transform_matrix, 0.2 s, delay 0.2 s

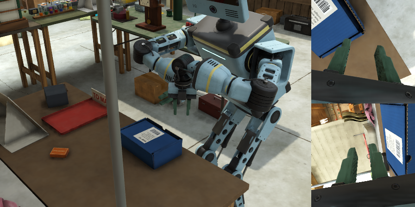R 460 16 173, 98 15 -13, -13 -2 -99, 20. L 476 195 204, 2 -2 -100, -81 58 -2, 40. Base. Camera 1214 1268 956, -44 -76 -48, -86 51 -2
right matrix: 0.157 -0.127 0.979 0.460 -0.988 -0.024 0.155 0.016 0.004 -0.992 -0.129 0.173; gripper: 0.020
left matrix: -0.583 -0.812 0.015 0.476 -0.812 0.583 -0.015 0.195 0.003 -0.021 -1.000 0.204; gripper: 0.040
base: 0.000 0.000 0.000

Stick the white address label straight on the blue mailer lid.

right matrix: 0.154 -0.127 0.980 0.460 -0.988 -0.023 0.152 0.016 0.003 -0.992 -0.129 0.172
left matrix: -0.584 -0.812 0.007 0.470 -0.812 0.584 -0.013 0.203 0.006 -0.013 -1.000 0.210
